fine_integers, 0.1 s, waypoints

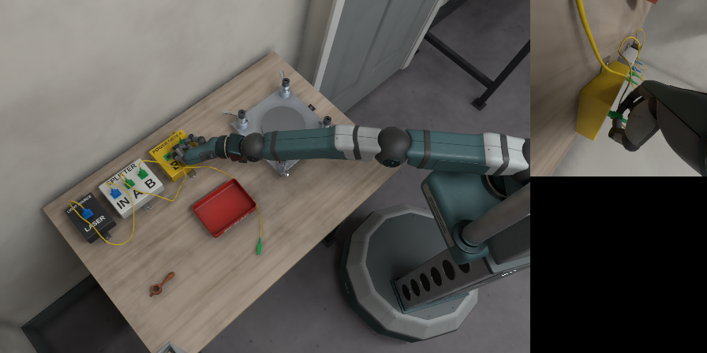R 429 825 57, 82 46 -34, -48 88 3, 1, tips 16 35 107, 18 57 108, 7 45 62. Base. Camera -230 821 1199, 39 -17 -91, -27 -96 6
42941,82482,5740,-4606,18771,3628,96,1634,3502,10697,1843,5672,10820,658,4523,6247,0,0,0

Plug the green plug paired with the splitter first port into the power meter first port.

42951,82465,5097,-4626,18800,3581,0,2064,6175,8685,2453,3331,8928,656,4525,6239,-3,0,1
